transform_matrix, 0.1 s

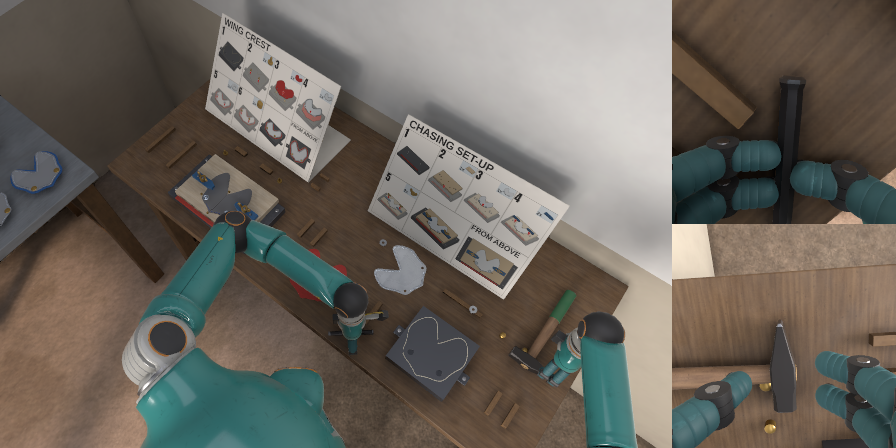R 551 -348 108, 0 0 -100, -100 2 0, 40, tips 0 -29 146, 12 28 147, -12 28 147. L 356 56 -2, 0 -2 -100, -76 -65 1, 5, tips 0 12 128, 12 -10 129, -12 -10 129. Base. Camera 61 -163 1266, 35 31 -88, 62 -78 -2
right matrix: -0.015 -1.000 0.000 0.551 -1.000 0.015 -0.002 -0.348 0.002 0.000 -1.000 0.108; gripper: 0.040; thumb: 0.000 -0.029 0.146; index: 0.012 0.028 0.147; middle: -0.012 0.028 0.147
left matrix: 0.654 -0.757 0.003 0.356 -0.757 -0.654 -0.015 0.056 0.014 0.008 -1.000 -0.002; gripper: 0.005; thumb: 0.000 0.012 0.128; index: 0.012 -0.010 0.129; middle: -0.012 -0.010 0.129
base: 0.000 0.000 0.000

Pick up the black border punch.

left matrix: 0.654 -0.757 0.003 0.356 -0.757 -0.654 -0.016 0.056 0.014 0.008 -1.000 0.001; gripper: 0.000; thumb: 0.000 -0.003 0.117; index: 0.012 0.004 0.121; middle: -0.012 0.004 0.121
